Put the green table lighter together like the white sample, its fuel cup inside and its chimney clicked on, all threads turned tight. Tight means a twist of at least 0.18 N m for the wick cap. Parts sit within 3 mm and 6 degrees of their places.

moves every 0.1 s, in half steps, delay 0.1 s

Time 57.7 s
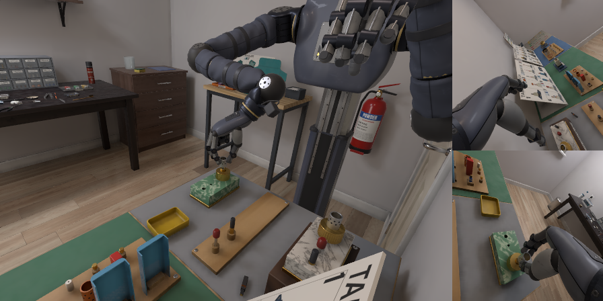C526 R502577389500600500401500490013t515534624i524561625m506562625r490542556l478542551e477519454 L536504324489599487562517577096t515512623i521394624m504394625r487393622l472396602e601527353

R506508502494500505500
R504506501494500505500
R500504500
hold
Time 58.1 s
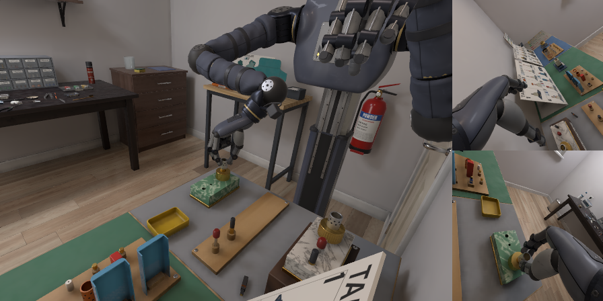C526 R503578389497600497401497490013t515534624i524561625m506562625r490542556l478542551e478520454 L536504323489599487562517577096t515512623i521394624m504394625r487393622l472396602e601527353

R500504500500498500500
R499504502500486500500
R499504502500474500500
R499504502500470500500
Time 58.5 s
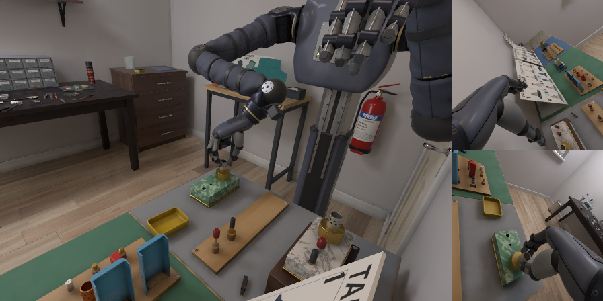C526 R503579389497600497401496485013t515534624i524561625m506562625r490542556l478542551e477520455 L537505323489599487562517577096t515512623i521394624m504394625r487393622l472396602e601527353

R499504502500468500500e483482520
R501504503500468500500
R500504500500470500500
R500504500501482498500t500507498i499495498m500496498r500501499
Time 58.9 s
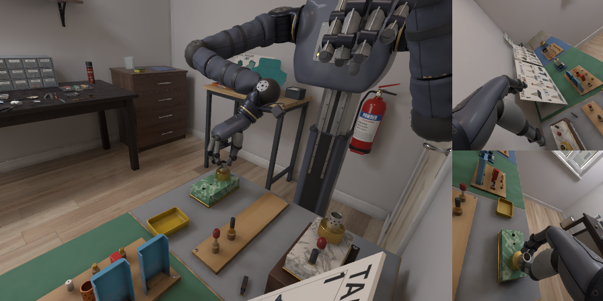C526 R503580389498600496408496462013t515534624i524561625m506562625r490542556l478542551e474517459 L536504324489598487562517577096t515512623i521394624m504394625r487393622l472396602e601527353

R500506500
Rm500496499
Rt501508498i499496499
Rt501510498i499495499
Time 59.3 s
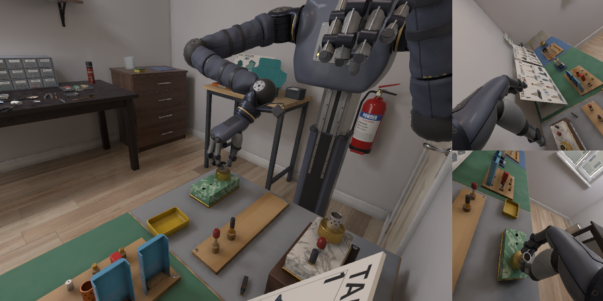C526 R503580389499600496411497455013t515533624i524561625m506562625r490543556l478542551e473516461 L537504324489598486562517577096t515512623i521394624m504394625r487393622l472396602e601527353

Rt502511497m500495498
Rt502515495i498492497m500492497
R500510500501500503500t503524490i497487495m500488495r500500501l500500501
R500514500503500503500t503527488i497485494m499486494
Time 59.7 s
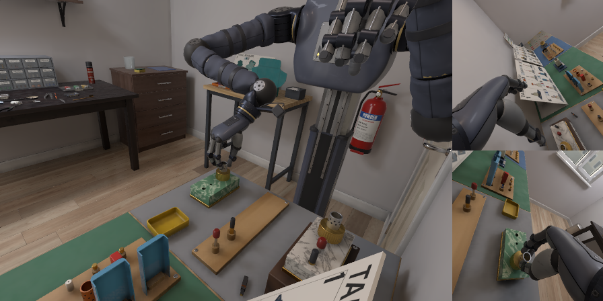C526 R503581389498600496411497455012t515534624i524560625m506562625r490543556l478542551e473516461 L537504324489598486562517577096t515512623i521394624m504394625r487393622l472396602e601527353

R500514500t503528488
Rr500501499
R497516501m500486494l501500499
hold
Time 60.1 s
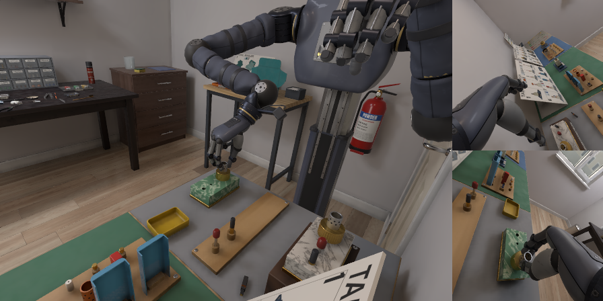C526 R503581389497600497411496455011t515535624i523560625m505561625r490543556l478542551e473517460 L537504324489598486562517577096t515512623i521394624m504394625r487393622l472396602e601527353

R499516502
R499516502
hold
R499516504
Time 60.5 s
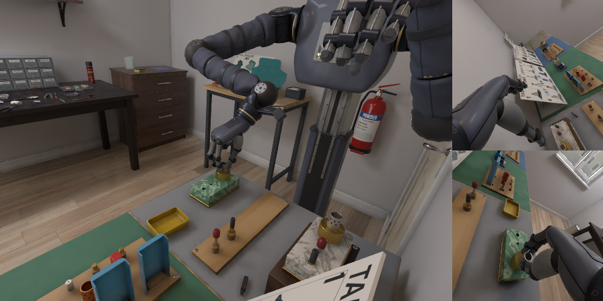C526 R503582389497600497411496455011t515534624i523560624m505561625r490543556l478542550e474517460 L537504324489598486562517577096t515512623i521394624m504394625r487393622l472396602e601527353

R499518504
hold
hold
hold
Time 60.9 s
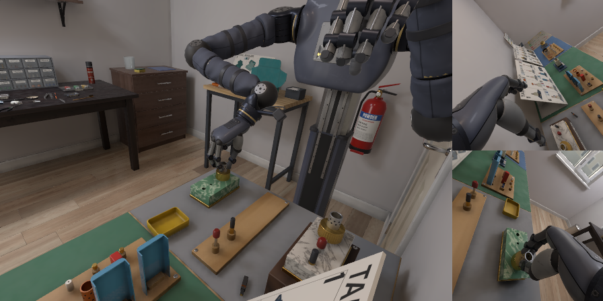C526 R503582389497600497411496455011t515534624i523559624m505561625r490543556l478542550e474517461 L537504324489598486562517577096t515512623i521394624m504394625r487393622l472396602e601527353

R497512501t501522491i499489496m501490496
R497506501t501519493i499491497m501491497
R499500502t500516495i499492498m501493498
R499496502t500514495i498493498m500494498
R499492502t499513496i499493498
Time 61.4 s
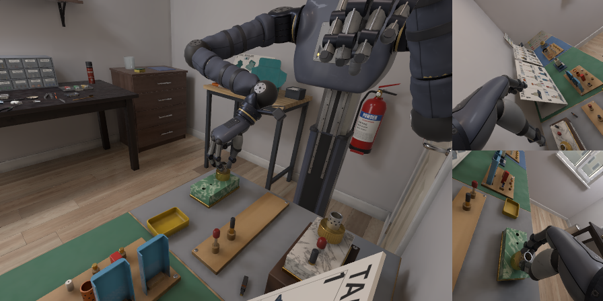C526 R503581389497600497411496455012t516534624i524560625m506562625r490543556l478542550e473517461 L536505323489599487562517577096t515512623i521394624m504394625r487393622l472396602e601527353

R499490502t499512496i499494498
R500488500t499511497
R500490500
R500494500t499511497m500494498
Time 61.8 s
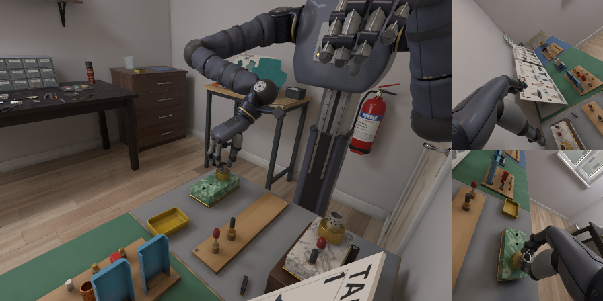C526 R503581389497600498411497455013t515533624i524560625m506562625r490543556l478542550e473517461 L536505323489599487562517577096t515512623i521394624m504394625r487393622l472396602e601527353

R500498500i499495498
hold
hold
R500500500
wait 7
Rt499510497i499496499m500495498
R500498500500498500500t500505499i499498500m500498499
R499496502t500499500i500501500m500501500
